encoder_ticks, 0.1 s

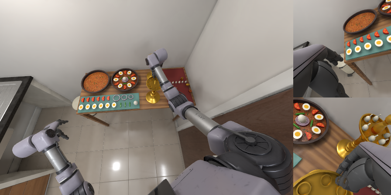R joints 39 12 70 7 -96 23, 592 -373 1085, -35 23 -91, 81 -42 -41, 2, tips 15 39 124, 21 56 126, 5 55 125, -12 43 56, -28 40 51. L joints 23 17 89 22 -79 -6, 584 361 1063, -7 -3 -100, -99 11 7, 96, tips 15 12 123, 26 -105 124, 5 -106 125, -16 -106 122, -40 -102 103. Torso joints 653. Base. Camera 210 -35 1744, 35 -24 -90, -57 -82 0
2486,2187,2842,2127,951,2313,2,15,39,124,21,56,126,5,55,125,-12,43,56,-28,40,51,2307,2237,3058,2300,1153,1984,96,15,12,123,26,-105,124,5,-106,125,-16,-106,122,-40,-102,103,653,0,0,2048

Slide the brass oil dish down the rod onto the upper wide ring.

2486,2187,2842,2127,951,2314,19,15,29,124,22,65,125,5,64,125,-12,41,61,-27,38,56,2307,2237,3058,2300,1153,1984,96,15,12,123,26,-105,124,5,-106,125,-16,-106,122,-40,-102,103,653,0,0,2048
